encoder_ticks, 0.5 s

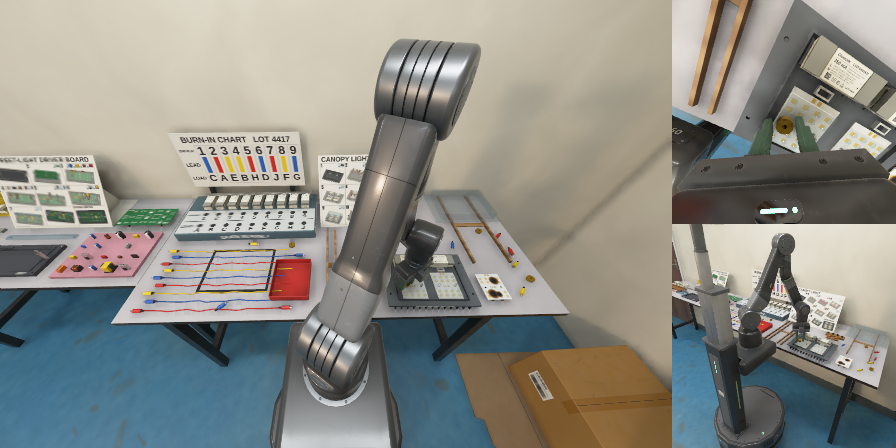R joints 33 35 119 1 26 112, 292 -229 59, 1 0 -100, 57 -82 0, 31. Torso joints 465. Base. Head 0 45. Camera -88 -1 709, 71 0 -71, 0 -100 0
2427,2441,3401,2056,2345,3318,31,465,0,0,2048,2047,2559

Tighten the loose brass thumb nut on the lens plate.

2425,2441,3401,2050,2347,2609,31,465,0,0,2048,2047,2559
